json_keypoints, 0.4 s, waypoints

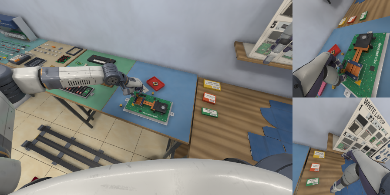R 410 -450 366, 0 0 -100, 62 -79 0, 96, tips 15 -12 123, 21 106 124, 4 106 125, -13 107 122, -28 104 102. L 515 14 61, 0 1 -100, -47 88 1, 10, tips 15 -29 124, 15 -65 125, 6 -43 74, -10 -40 66, -21 -39 60. Base. Head -5 54. Camera 123 -7 563, 59 -5 -81, -9 -100 0
{"right": {"points": [409.8, -450.0, 486.5, 374.0, -404.2, 366.5, 445.7, -495.4, 366.4], "thumb": [15.0, -12.0, 123.1], "index": [21.1, 105.6, 124.2], "middle": [4.0, 106.3, 125.3], "ring": [-12.5, 106.7, 121.6], "little": [-28.1, 104.4, 102.2]}, "left": {"points": [514.6, 13.6, 180.7, 507.6, 27.8, 60.8, 521.7, 1.1, 60.6], "thumb": [14.8, -28.8, 124.3], "index": [15.2, -64.6, 125.1], "middle": [6.3, -43.4, 74.0], "ring": [-9.6, -39.8, 65.9], "little": [-21.0, -38.8, 59.6]}, "base": [0.0, 0.0, 0.000], "head": [-0.089, 0.941]}

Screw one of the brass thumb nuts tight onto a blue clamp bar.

{"right": {"points": [409.9, -449.9, 486.8, 374.2, -404.1, 366.8, 445.8, -495.3, 366.7]}, "left": {"points": [514.7, 12.9, 180.5, 500.8, 19.8, 60.6, 528.7, 8.2, 60.5], "thumb": [14.7, -28.6, 124.3], "index": [15.3, -63.6, 125.0], "middle": [6.5, -43.4, 74.3], "ring": [-9.6, -39.9, 65.9], "little": [-20.7, -38.7, 59.6]}, "base": [0.0, -0.1, 0.000]}
